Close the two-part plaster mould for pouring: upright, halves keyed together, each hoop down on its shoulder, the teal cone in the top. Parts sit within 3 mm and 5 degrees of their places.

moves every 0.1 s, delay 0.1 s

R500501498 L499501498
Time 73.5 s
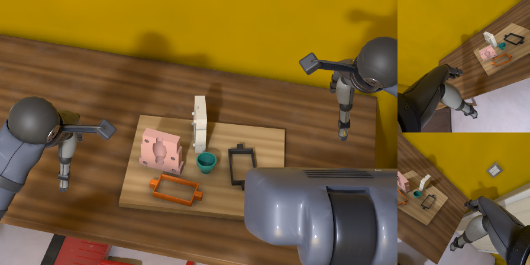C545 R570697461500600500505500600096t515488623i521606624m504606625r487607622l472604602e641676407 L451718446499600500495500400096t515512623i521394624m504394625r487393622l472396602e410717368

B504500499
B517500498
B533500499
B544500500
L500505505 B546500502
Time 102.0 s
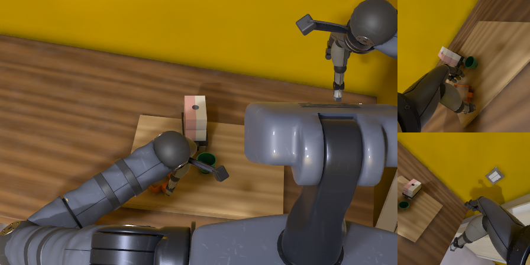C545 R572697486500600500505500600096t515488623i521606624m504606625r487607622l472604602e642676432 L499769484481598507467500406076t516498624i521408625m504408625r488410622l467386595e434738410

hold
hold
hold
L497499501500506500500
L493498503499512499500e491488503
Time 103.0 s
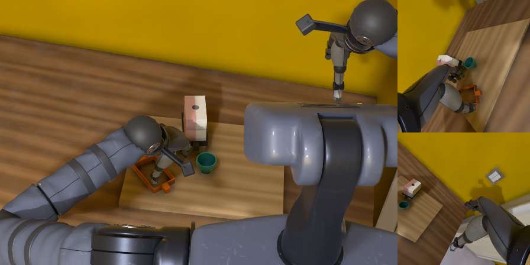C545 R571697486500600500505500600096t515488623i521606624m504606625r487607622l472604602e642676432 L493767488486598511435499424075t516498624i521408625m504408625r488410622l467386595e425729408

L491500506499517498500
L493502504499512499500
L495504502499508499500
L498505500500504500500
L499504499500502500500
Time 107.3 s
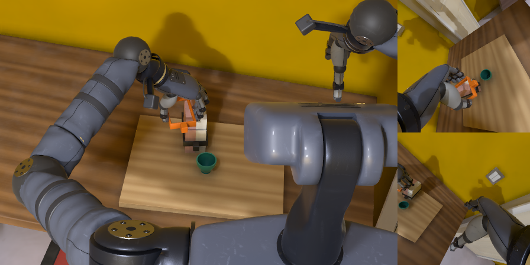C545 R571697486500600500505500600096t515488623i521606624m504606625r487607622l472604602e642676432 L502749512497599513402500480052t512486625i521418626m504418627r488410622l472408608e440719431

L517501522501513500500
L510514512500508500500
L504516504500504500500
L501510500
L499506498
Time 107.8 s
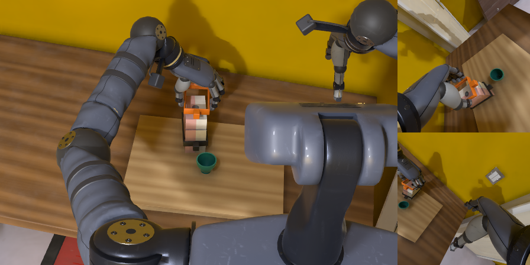C545 R572697486500600500505500600096t515488623i521606624m504606625r487607622l472604602e642676432 L508752521500599513400500499052t512486625i521418626m504418627r488410622l472408608e458713442

L500503497501500500500
L500502497
hold
hold
hold
hold
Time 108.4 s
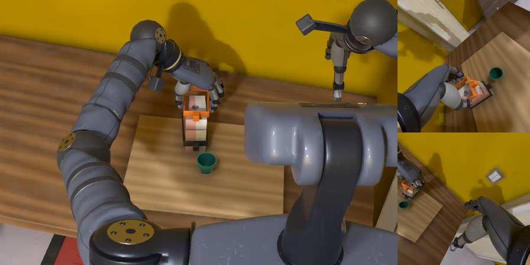C545 R572697486500600500505500600096t515488623i521606624m504606625r487607622l472604602e642676432 L508753521500599514400500499052t512486625i521418626m504418627r488410622l472408608e458714442

hold
L500499497
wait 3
L500500497500498500500
L500501496500495500500
L499502496500495499500
L499503496
L500505497
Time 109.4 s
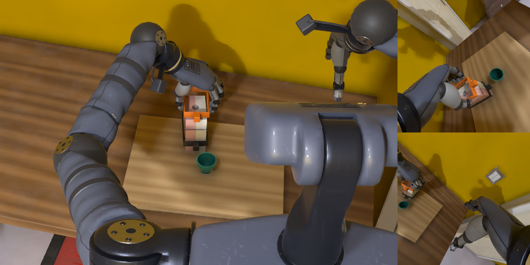C545 R572697486500600500505500600096t515488623i521606624m504606625r487607622l472604602e642676432 L508753521499599514400500494052t512486625i521418626m504418627r488410622l472408608e456716441

L501506498
L501508498
L500509497
L499510497
L499510497
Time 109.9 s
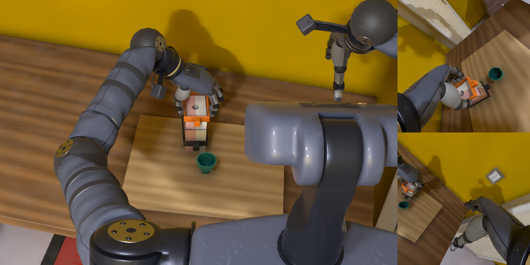C545 R572697486500600500505500600096t515488623i521606624m504606625r487607622l472604602e642676432 L509757521500599514400501493052t512486625i521418626m504418627r488410622l472408608e456717440

L500510498
L500510498
L500508497
L500506497
hold
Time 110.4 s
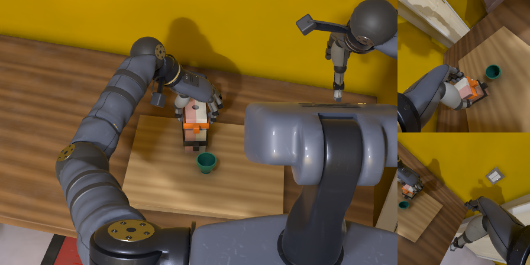C545 R572697486500600500505500600096t515488623i521606624m504606625r487607622l472604602e642676432 L508762521500599514400501493052t512486625i521418626m504418627r488410622l472408608e457719440

hold
hold
Lt508518499i500488500m500487500
Lt513526497i500485498m500485500
Lt513526497i500485498m500484500
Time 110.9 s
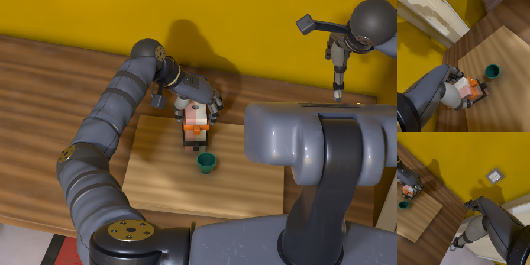C545 R572697486500600500505500600096t515488623i521606624m504606625r487607622l472604602e642676432 L508763521500599514400501493061t515490625i521414627m504414627r488410622l472408608e457720439

Lt503515498i500492499m500493499
Lt495498500i500501500m500502499
Lt493491502i500505501m500505499
Lt495489501
Lm500502499
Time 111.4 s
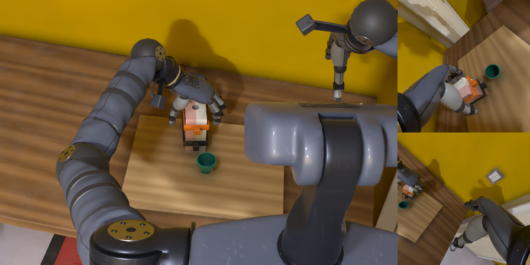C545 R572697486500600500505500600096t515488623i521606624m504606625r487607622l472604602e642676432 L508763521500599514400501493083t518504624i521406625m504406626r488410622l472408608e457720439

Lt499496500
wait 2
L501491493
L503483485498501500500e501491505
L508485471495504501500
L513493460492506500500
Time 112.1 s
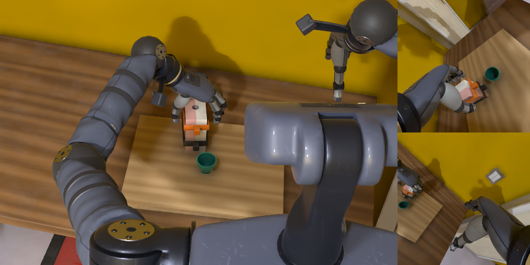C545 R572697486500600500505500600096t515488623i521606624m504606625r487607622l472604602e642676432 L509759518500599512400500494077t517499624i521408626m504407625r488410622l472408608e455719439

L512506459492506500500
L510513467494505500500
L506517480496503500500
L502516490497501500500
L501512496
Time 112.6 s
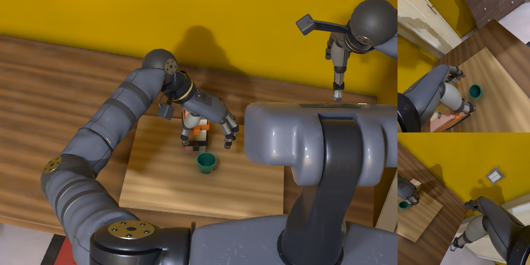C545 R572697486500600500505500600096t515488623i521606624m504606625r487607622l472604602e642676432 L515762501500600502400500503077t517499624i521408626m504407625r488410622l472408608e451723435

L500507497
L500503498
hold
hold
hold
L500508498
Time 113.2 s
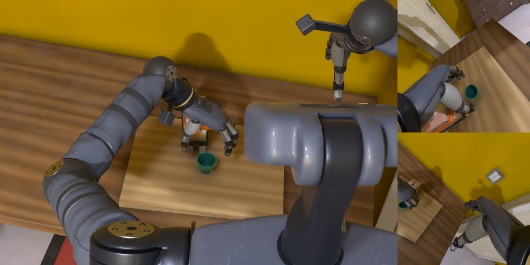C545 R572697486500600500505500600096t515488623i521606624m504606625r487607622l472604602e642676432 L515765500500600500400500503077t517499624i521408626m504407625r488410622l472408608e451725434

L499515498501501500500
L499519498
L500519498500500500500
L500516498
L500510498
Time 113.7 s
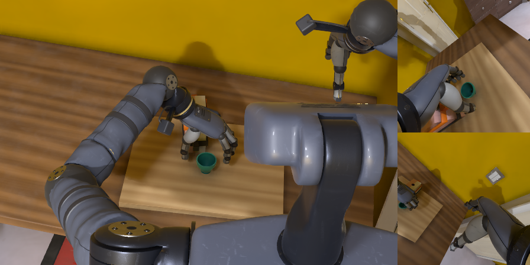C545 R571697486500600500505500600096t515488623i521606624m504606625r487607622l472604602e642676432 L515774500500600500400500504077t517499624i521408626m504407625r488410622l472408608e453728433

hold
L500501498
hold
hold
Lt498491500i500507500m500509500r500508500l501508501
Lt498487500i500510500m500512500r500512500l501511501
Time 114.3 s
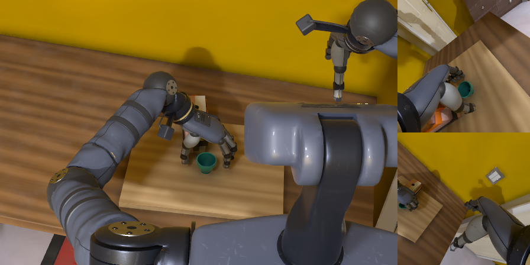C545 R572697486500600500505500600096t515488623i521606624m504606625r487607622l472604602e642676432 L515775500500600500400500504076t517499624i521408626m504408625r488410622l472409608e453729433

Lt499488500i500510500m500512500r500512500l500512500
Lt500489500i500511500m500512500r500512500l500510500
Lt500490500i500511500m500512500r500512500l500511500
Lt500490500i500512500m500512500r500505500l500505500
Lt500491500i500506500m500505500r500505500l500504500
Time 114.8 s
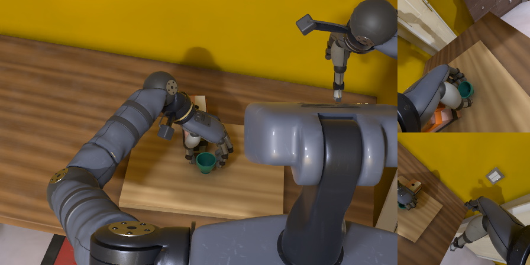C545 R572697486500600500505500600096t515488623i521606624m504606625r487607622l472604602e642676432 L515775500500600500400500504041t515482625i521425626m504426625r488429622l473427610e453729433

Lt500500499i500502500m501501500r500503500l500503500
Lt501486497i499508498m501504498
Lt502473492i499515496m501508497
Lt503463488i499520494m500511496
Lt503465488
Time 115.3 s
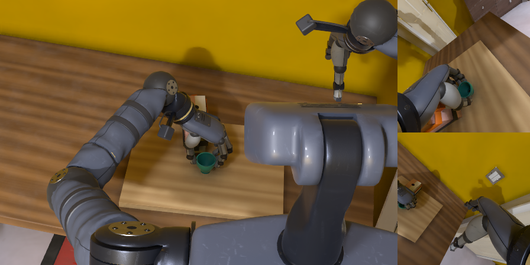C545 R572697486500600500505500600096t515488623i521606624m504606625r487607622l472604602e642676432 L515775500500600500400500504037t515479624i521428626m504428625r488433622l473431609e453729433

L500494498t503468490m500512497r500502500l500502500
L500483498t502476494i499516496m501511497
L500470500t502477494
L499459502500498500500t502478494i499515496m501510497e503479513
L498454507500495500500t502479495i499514497m500509498
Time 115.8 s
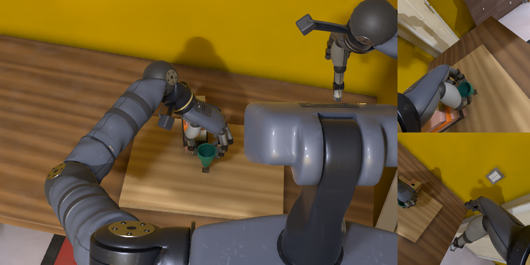C545 R572697486500600500505500600096t515488623i521606624m504606625r487607622l472604602e642676432 L515766501500600501400500504036t515479624i521428626m504428625r488435622l472433610e452726434

L496455515500492500500t502480495i500513497
L494459524500488500500
L492465532500483500500
L491472536500481500500t501481495
L491479535500482500500t501479495i499514497m501509497
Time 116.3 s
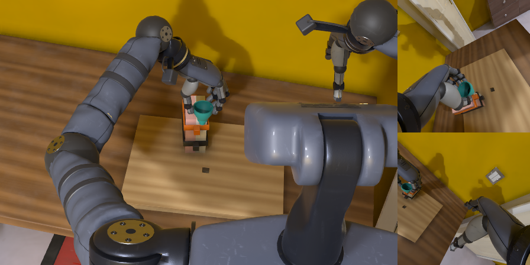C545 R572697486500600500505500600096t515488623i521606624m504606625r487607622l472604602e642676432 L512744514500600500402500481036t516479624i522428626m503428626r488435622l472433610e453714440

L493491528501485500500t501475494i499515497m501510497
L495505518501490500500t502471491i499517495m501511496
L496513509501494500500t502469491i499518495
L499512502t503470491
L500508499t503471491
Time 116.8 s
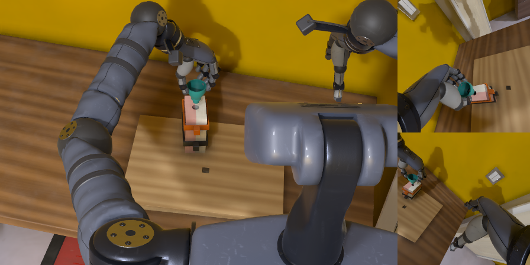C545 R572697486500600500505500600096t515488623i521606624m504606625r487607622l472604602e642676432 L508743526500600500408500462036t515479624i522429626m504428625r488435622l472433610e458709444

L500504498
L500503497t503472492i498516496
hold
Lt502481495i499512497m500508497
Lt502482496i500511497m500508498
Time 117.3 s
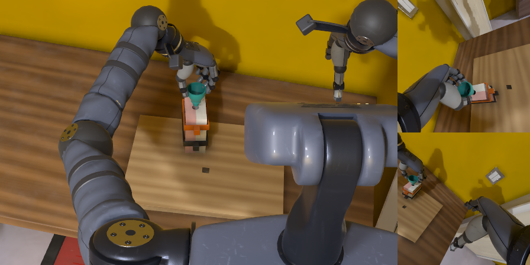C545 R572697486500600500505500600096t515488623i521606624m504606625r487607622l472604602e642676432 L508745526500600500408500462036t515479624i521429626m504428625r488435622l472433610e459710444

L500501497t501483496
Lt501482496
L500500497t501480496i499512498
L500501497t501478495
L500503497501500501500t501477494i499513497m501509497
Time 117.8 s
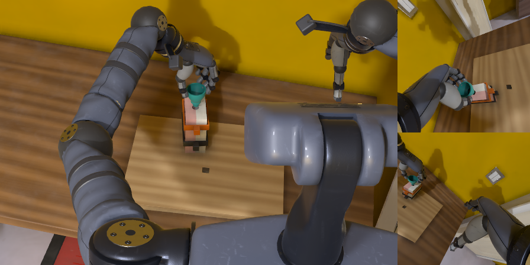C545 R572697486500600500505500600096t515488623i521606624m504606625r487607622l472604602e642676432 L508746526500600500408500462036t516480624i522428626m504428626r488435622l472433610e459710444

L500504497
L500504497t501479495
L500504497
L500504497
L500503497
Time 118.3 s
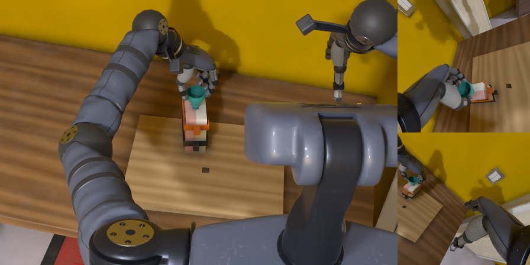C545 R572697486500600500505500600096t515488623i521606624m504606625r487607622l472604602e642676432 L508748526499600501408499462036t515480624i522429626m504428625r488435622l472433610e459711443

L500504497
L500505497
L500506497
L500505497
hold
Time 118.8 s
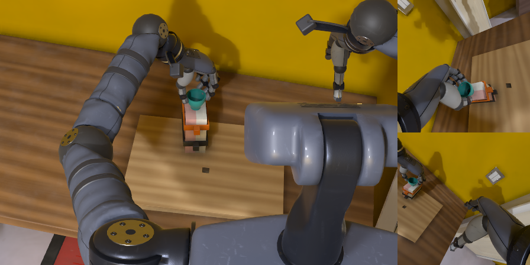C545 R572697486500600500505500600096t515488623i521606624m504606625r487607622l472604602e642676432 L509750526499600501408500462036t515480624i522429626m504428625r488435622l472433610e459712443

hold
Lt501482496i499510498m500507498
Lt501492499i500504499m500503499
Lt500501500i500499500m500499500l500499500
Lt500502500i500498500m500498500r500498500l500498500
Lt500503500i500497500m500497500r500496500l500496500
Lt500503500i500496500m500496500r500495500l500495500
Lt500508500i500492500m500492500r500486500l500485500
Lt500505500m500494500r500488500
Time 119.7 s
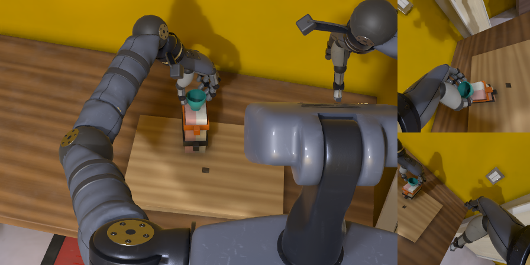C545 R572697486500600500505500600096t515488623i521606624m504606625r487607622l472604602e642676432 L509751526499600501408499462044t515483625i522425626m504424626r488432622l472429610e459713443

Lr500490500
Li499499500
hold
hold
hold
L499490498t500506500i500494500m500494500r500493500l500493499
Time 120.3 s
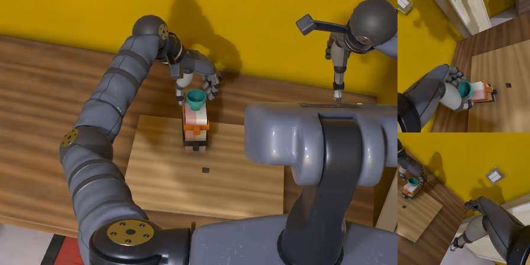C545 R572697486500600500505500600096t515488623i521606624m504606625r487607622l472604602e642676432 L509751526499600501408500462055t515488624i521418626m504418626r488419622l472416610e459713443

L498480498t500514500i500485500m500485500r500484500l500489498
L493470500t500514500l500490497
L486465501l500493497
L478466503
L473472505
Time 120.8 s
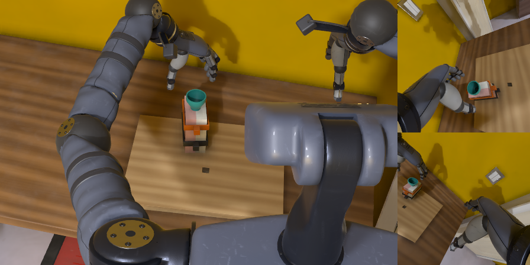C545 R572697486500600500505500600096t515488623i521606624m504606625r487607622l472604602e642676432 L504737527499600501408499462084t515502625i521404626m504404626r488403622l473407608e458707444

L473480506
L476487504
L483493501
L489496499
L493498498
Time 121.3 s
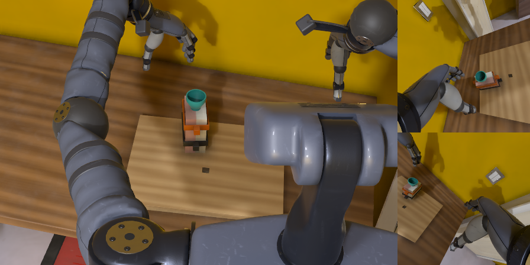C545 R572697486500600500505500600096t515488623i521606624m504606625r487607622l472604602e642676432 L492729531499600501407500462085t515503624i521404626m504404626r488403622l473406607e457698446

L495499497
hold
hold
hold
hold
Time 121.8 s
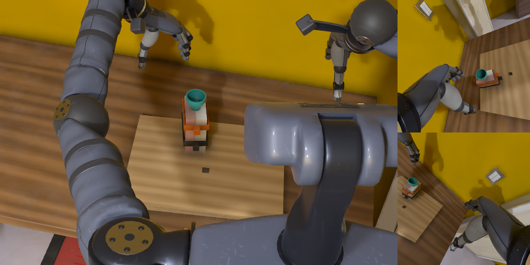C545 R572697486500600500505500600096t515488623i521606624m504606625r487607622l472604602e642676432 L490728532499600501408499462085t515503624i521404626m504404626r488403622l473406607e458697446

hold
hold
hold
hold
hold
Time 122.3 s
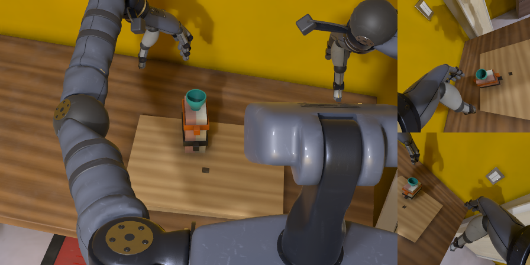C545 R572697486500600500505500600096t515488623i521606624m504606625r487607622l472604602e642676432 L490728532499600501408499462085t515503624i521404626m504404626r488403622l473406607e458697446

done
